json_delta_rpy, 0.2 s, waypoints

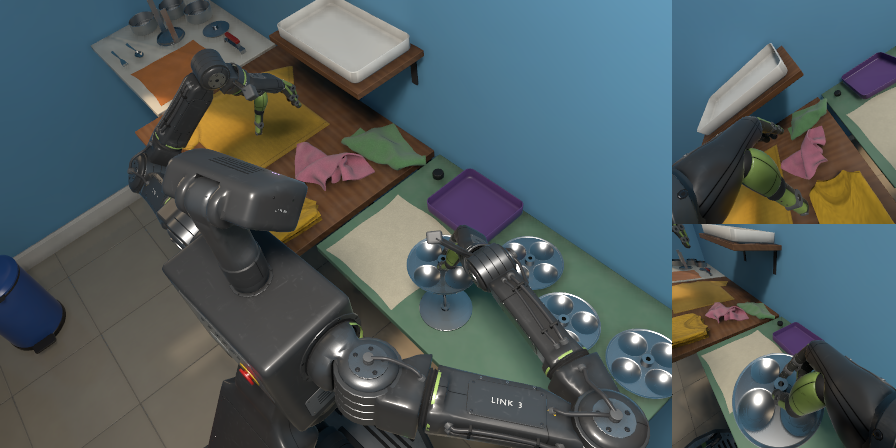R 371 -72 200, -22 45 -86, 90 43 0, 7, tips 15 32 124, 15 62 125, 6 45 63, -10 43 56, -22 42 51. L 377 430 318, 0 0 -100, -100 0 0, 96, tips 15 12 123, 21 -106 124, 4 -106 125, -13 -107 122, -28 -104 102. Base. Camera -121 -529 1182, 33 55 -77, 72 -67 -18

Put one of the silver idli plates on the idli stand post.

{"right": {"position": {"x": 0.5, "y": -0.5, "z": -5.1}, "rotation": {"roll": 0.0, "pitch": -0.1, "yaw": 0.0}, "grip": 0.00, "thumb": {"thumb_x": 1.5, "thumb_y": 14.8, "thumb_z": -5.1}, "index": {"index_x": 2.6, "index_y": -14.8, "index_z": -5.2}, "middle": {"middle_x": -0.1, "middle_y": 0.1, "middle_z": 0.0}, "ring": {"ring_x": -0.1, "ring_y": 0.3, "ring_z": -0.2}, "little": {"little_x": 0.4, "little_y": 0.0, "little_z": 0.0}}, "left": {"position": {"x": 0.0, "y": 0.2, "z": 0.0}}, "base": {"forward": 0.0, "left": 0.1, "turn_left": 0.0}}
